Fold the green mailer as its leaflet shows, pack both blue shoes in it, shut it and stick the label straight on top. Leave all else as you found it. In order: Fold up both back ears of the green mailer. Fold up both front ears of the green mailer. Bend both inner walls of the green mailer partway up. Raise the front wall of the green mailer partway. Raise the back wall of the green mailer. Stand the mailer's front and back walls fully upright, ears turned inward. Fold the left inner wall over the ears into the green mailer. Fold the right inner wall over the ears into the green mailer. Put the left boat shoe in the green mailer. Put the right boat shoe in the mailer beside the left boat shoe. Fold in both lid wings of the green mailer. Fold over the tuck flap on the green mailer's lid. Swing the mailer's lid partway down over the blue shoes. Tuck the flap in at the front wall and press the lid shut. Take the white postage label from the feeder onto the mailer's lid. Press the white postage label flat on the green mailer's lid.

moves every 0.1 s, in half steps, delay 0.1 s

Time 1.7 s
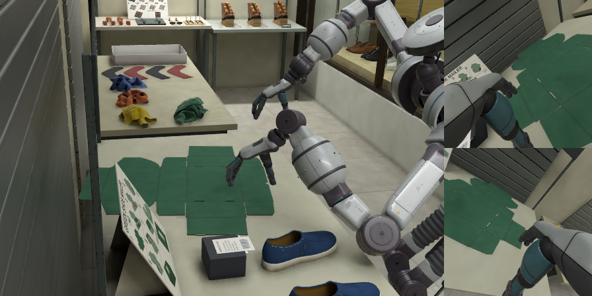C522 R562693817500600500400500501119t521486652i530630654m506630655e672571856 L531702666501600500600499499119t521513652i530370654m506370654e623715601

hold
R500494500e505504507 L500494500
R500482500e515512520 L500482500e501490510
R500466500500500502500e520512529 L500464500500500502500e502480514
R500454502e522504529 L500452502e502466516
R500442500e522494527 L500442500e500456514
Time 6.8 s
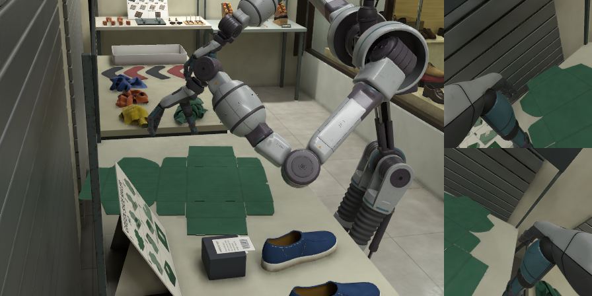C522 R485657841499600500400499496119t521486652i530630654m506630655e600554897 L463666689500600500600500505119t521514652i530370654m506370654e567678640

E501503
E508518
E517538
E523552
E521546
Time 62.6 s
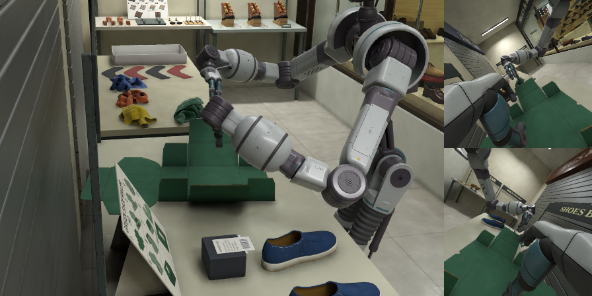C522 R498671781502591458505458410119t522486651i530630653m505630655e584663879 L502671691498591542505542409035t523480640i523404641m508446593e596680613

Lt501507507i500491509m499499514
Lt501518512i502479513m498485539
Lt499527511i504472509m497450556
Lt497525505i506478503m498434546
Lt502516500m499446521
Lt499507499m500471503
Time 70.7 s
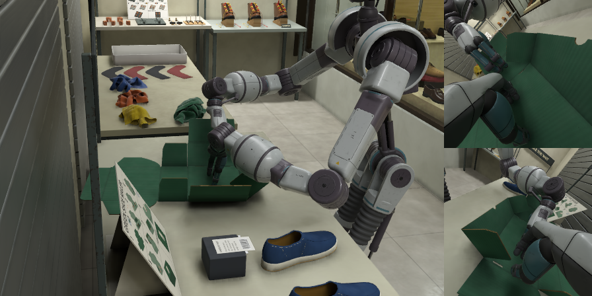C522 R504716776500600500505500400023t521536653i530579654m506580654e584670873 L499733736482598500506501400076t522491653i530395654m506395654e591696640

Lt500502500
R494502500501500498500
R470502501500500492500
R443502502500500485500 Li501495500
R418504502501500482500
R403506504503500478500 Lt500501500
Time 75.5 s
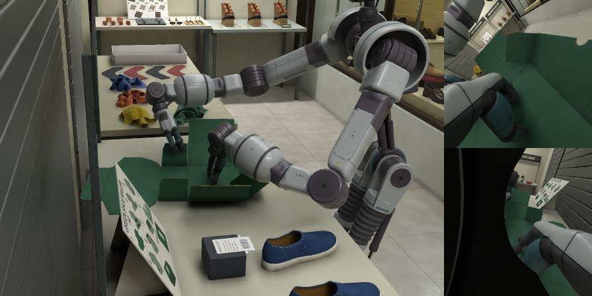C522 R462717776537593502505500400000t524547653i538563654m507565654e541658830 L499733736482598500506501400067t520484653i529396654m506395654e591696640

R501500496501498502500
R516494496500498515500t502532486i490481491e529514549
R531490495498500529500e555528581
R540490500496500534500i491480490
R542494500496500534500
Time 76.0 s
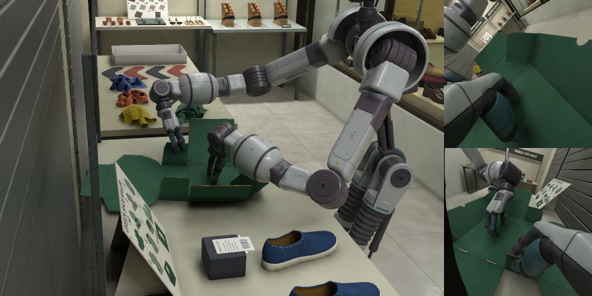C522 R464716775527596502505501400000t523547653i535564654m507565654e547661839 L499733736482598500505501400067t520484653i530396654m506395654e591696640

R539498501498500535500
R537500501498498535500
R539502501496498534500t507531486i497480490
R541506502496500534500
R548510502497500530500
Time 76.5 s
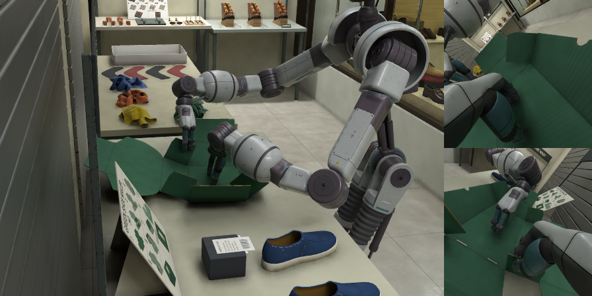C522 R472715775495600500505500400000t521547653i532564654m507565654e564668857 L499733736482598500505501400067t520484653i530396654m506395654e591696640

R554516502499498525500
R554524502498498514500
R554532502t506532486i495479490m500492496
R549542502
R545548503
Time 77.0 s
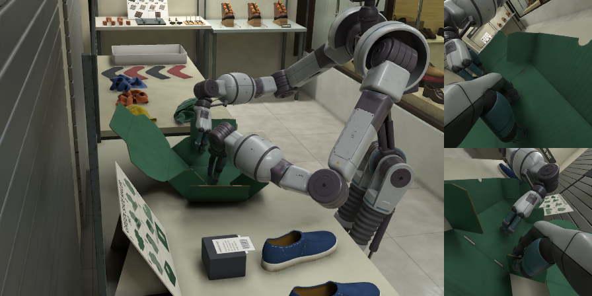C522 R483718775476597498505500400000t521547653i533564654m507564653e580671869 L500733736482598500505501400067t520484653i530396654m506395654e591696640

R535550502
R525546501t509531486i499479490
R513532500
R504518501
Ri502480491
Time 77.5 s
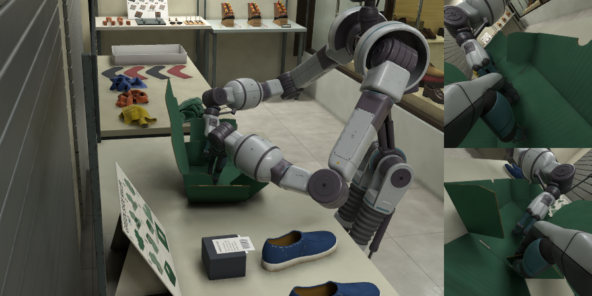C522 R491726776476597498506500400000t520548652i527565654m507565653e586674871 L500733736482598500505501400067t520484653i530396654m506395654e591696640

hold
L497516495m500499500
L499488496497500503500t501506500i500497501m500498500
L511454499497500510500t502507500i500496501m500497500
L539428508498500514500t501506500i500496500m500496500
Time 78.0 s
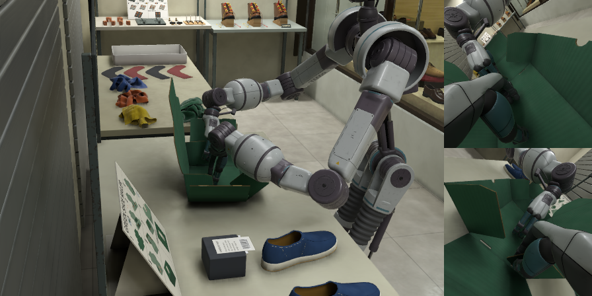C522 R491727776477597498506499400000t520548652i527565654m507565653e587674871 L500732736481598499505500400074t521488653i530394655m506394654e591696640

L571426515498500514500
L590438519498500512500
L596442521500500513500e548514481
L599452520500500515500e553516485
L605466517500500515500e559516485
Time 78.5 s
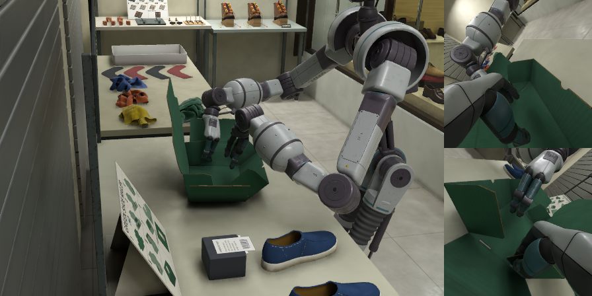C522 R491726776477597498506499400000t520548652i527565654m507565653e586674871 L519713740468595499505500400081t521493653i530391654m506391654e599696634

L608478516498500512500e566514482
L613492513498502512500e576516483
L614500512500502513500e584516484
L610512510500500513500
L591528509499500510500
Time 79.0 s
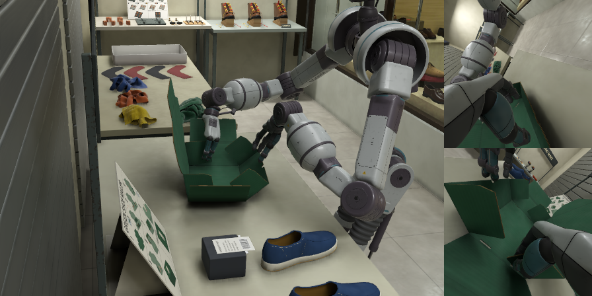C522 R491726776477597498506499400000t520548652i527565654m507565653e586674871 L547709744456590498504500400082t521493653i530391654m506391654e617700629

Ri502479490m500492497 L564546509500500508500
L515558505499502502500
L473554498500502494500
L439522496500500485500
L426490496500500479500
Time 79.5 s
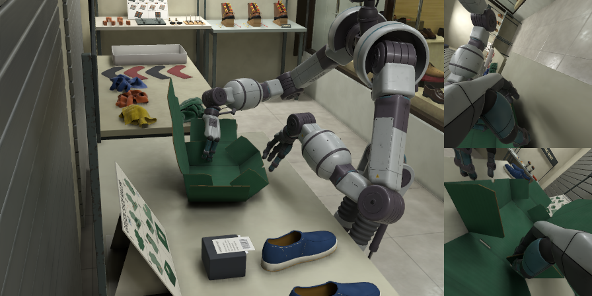C522 R491726776476597498506499400000t522548652i530565655m506565653e586674871 L554720745454589498504500400082t521493653i530391654m506391654e631702627

L420472496501500475500
L421470497501500475500e408490526
L432478498500500479500
R502512501500500500500 L446486498501498484500
R506512502500500513500 L469494499m499500501
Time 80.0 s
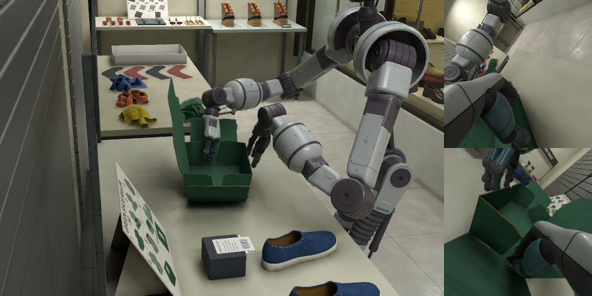C522 R491726776476597498506500400000t522548652i530565655m506565653e586674871 L537714744471596499503500400082t521493653i530391654m507391654e609699631

R510514503499502525500e539500524
R512514502498502533500 L499500502500500500500m498499501
R512514502498500535500 Lm498499500
R511512499498500535500
R510512501498500535500
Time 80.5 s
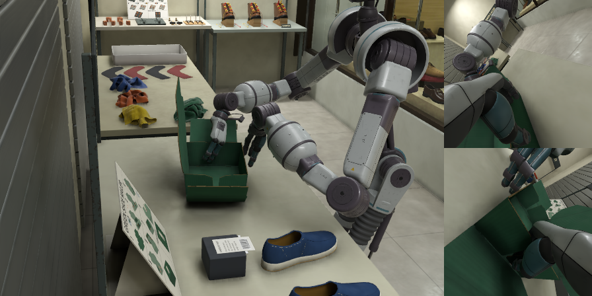C522 R492728776453588497505500400000t522548652i530565654m506566654e596674876 L535714744474597499503500400081t521493653i530391654m506392655e606698633

R510510501499502537500
R510510501498502535500 L498500499
R508506500499500523500
Lm500498500
hold
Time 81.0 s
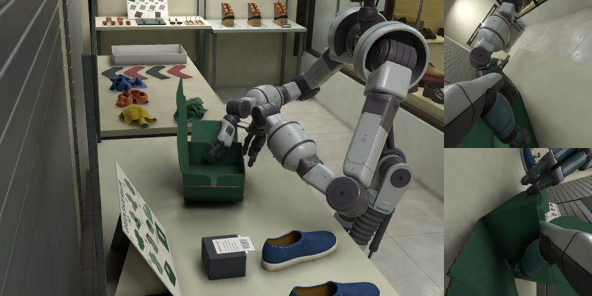C522 R493728776434575497504500400000t523548653i530565654m506565654e607677879 L535714744474597499504500400082t521493653i530391654m505391655e606698633

hold
L517478491502500501500t500498500i500503500m500502500
L533454474506502502500t500495500i500506500m500505500
L520444448508504502500t500492500i500509500m500509500
L496448424510504503500t500490500i500511500m500511500
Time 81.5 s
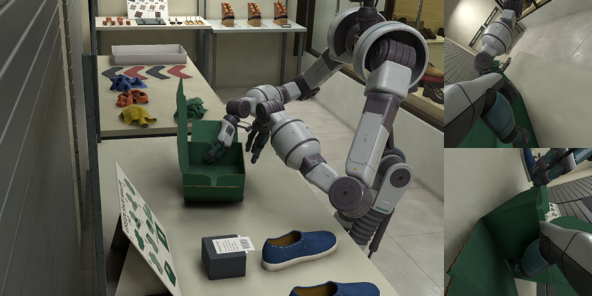C522 R493728776434575497504500400000t523548653i530565654m506565654e607676880 L538707741473596502502502400075t522490653i530395654m506394655e607697629

L473452410510504503500t500489500i500511500m500512500e518452422
L466456406508506502500t500490500i500511500m500512500e518450426
L460460406508506502500t500491500i500511500m500511500
L456462405510504503500t500491500i500505500m500505500
L454470404510504503500t500491500i500504500m500505500
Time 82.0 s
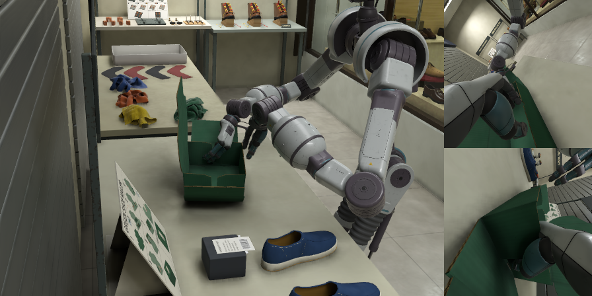C522 R493728776434575497504500400000t523548653i530565654m506565654e607676880 L531695718470595511498511401043t522476653i530412654m506412655e612685610

L452476404510504503500t500498499i500503499m500503499
L447482407510504501500t501489497i500511498m500507498e517466463
L442488407510504501500t500499500i500502500m500501500e512476474
L440492409510504501500t500493499i500502500m500502500e507480483
L440494409510504503500t501485497i500507499m500505499e502482488
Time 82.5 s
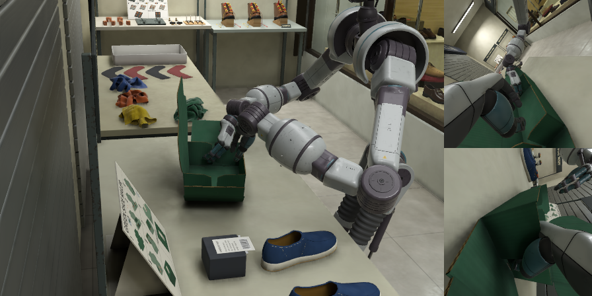C522 R493728776434575497504500400000t523548653i530565654m506565654e607677880 L518689694469593521493520402028t522466652i530419654m506417654e617674598

L440494409510504503500t499502500i500499500m500499500e494486492
L440498409510502501500t499507502i500496501e489492497
L442498407510502501500
L447500405508504502500
L459508402508504502500t500501500
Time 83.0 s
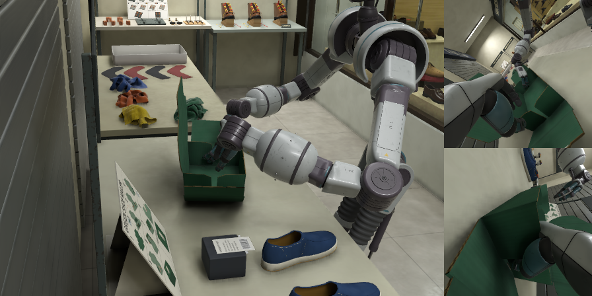C522 R493728776434575497504500400000t523548653i530565654m506565654e607676879 L503688670468589532490530405031t521468653i530417654m506416654e616671596

L473516398508502500500
L486526395508502500500
L493530398506502500500
L498530411504502499500
L498524430504502499500
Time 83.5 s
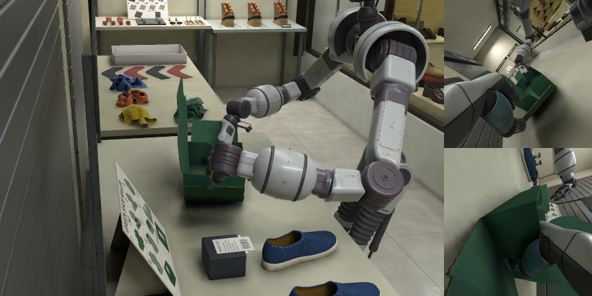C522 R493728776434575497504500400000t523548653i530565654m506565654e607676879 L498692644468586540487538409032t521468653i530416654m506416654e616670595

L500514460
hold
L500502500
hold
L500506500
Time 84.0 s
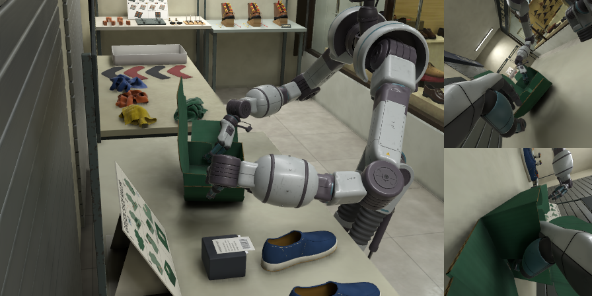C522 R493728776434575497504500400000t523548653i530565654m506565654e607676879 L498694636468585542486540409032t521468653i530416654m506416654e615669595

L500530500
L500560500
L498580499e500520515
L498586499
L499586504500500500500
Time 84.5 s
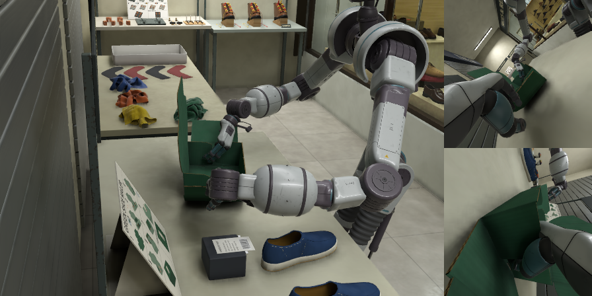C522 R493728776434575497504500400000t523548653i530565654m506565654e607676879 L497707636469585542486540409032t521468653i530416654m506416654e616672597

L500580513501502498500
L498552533504502499500
L497518558510504501500
L497480572516506501500
Rt505531486 L498454577523508499500e485518523
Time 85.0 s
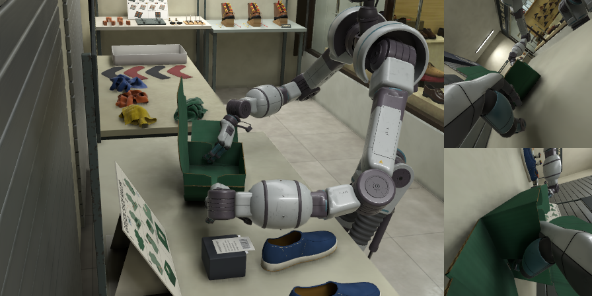C522 R493728776434575497504500400000t523548653i530565654m506565654e607676880 L497720645470582548484545412032t521468653i530416654m506416654e614680604

L496444580523508499500e482516524
L496448582523508501500e483520528
L497452587521508500500e484524533
L497458591521508500500e483526535
L497464593515506500500
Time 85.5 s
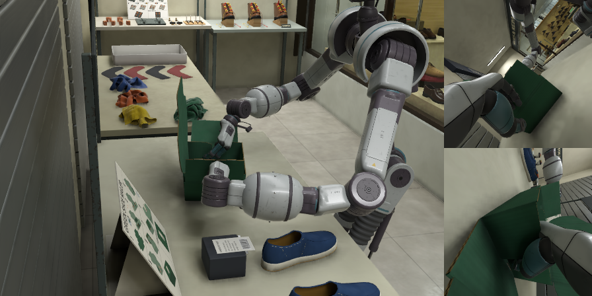C522 R493728776434575497504500400000t523548652i530565654m506565654e607676879 L497706667474572565478561424032t521468653i530416654m506416654e611685611

L499468594510502501500
L501476592m500499501
L505486587500500500500
L503500572489496501500
L503514557477492499500
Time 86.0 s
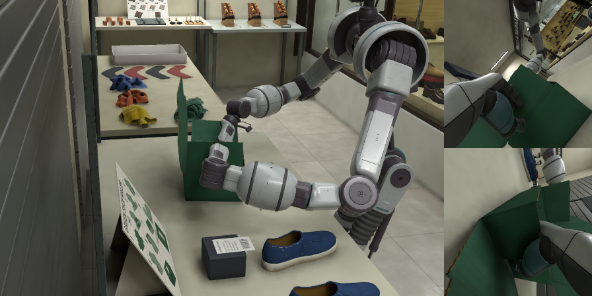C522 R493728776434575497504500400000t523548652i530565654m506565654e607677879 L497700691475569568477564427031t521468653i530417654m506416655e608691619

L506524544469488499500i500498501e507486477
L508528534466488500500i500497501
L511530520466488502500i500496501
L513530512468488501500
L509522505479492500500
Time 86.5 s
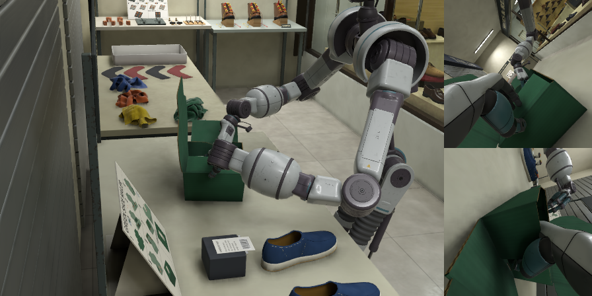C522 R493728776434575497504500400000t523548652i530565654m506565654e607677880 L498706699469585544485541410032t521468653i529416655m506415655e609688615

Li501498500
L498504499498500501500i501500500
hold
L500502500i500501500
L500504500498500499500
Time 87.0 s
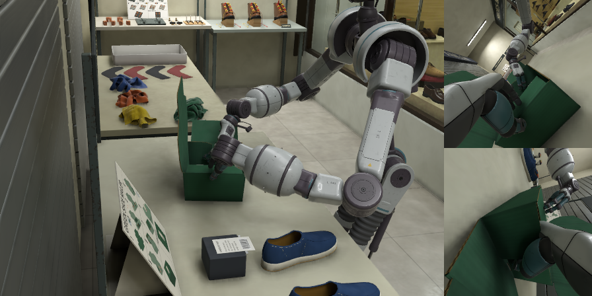C522 R493728776434575497504500400000t523548652i530565654m506565654e607677880 L499708699468587537487535407033t521468653i530414655m506415655e610686613

L498514506485496500500i500502500
L495526509472490502500
Rt504531486 L495536511465488504500i500502500
L495546511467488507500i500503499
L496554507474490504500
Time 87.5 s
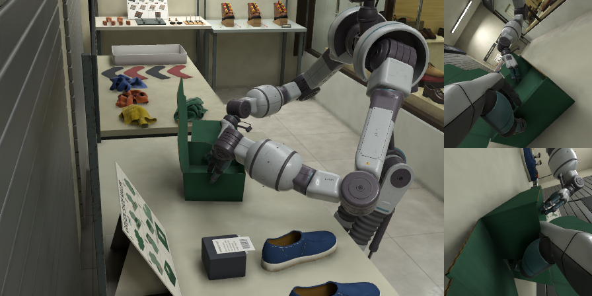C522 R493728776434575497504500400000t523548652i530565654m506565654e607677879 L499714700465592518493517402034t521469653i530414655m506415655e608685611

L498558506480492502500i500503500
L499556504487494500500
L499552504492496500500
L499534502t501498500i501503500
L500514500498500501500
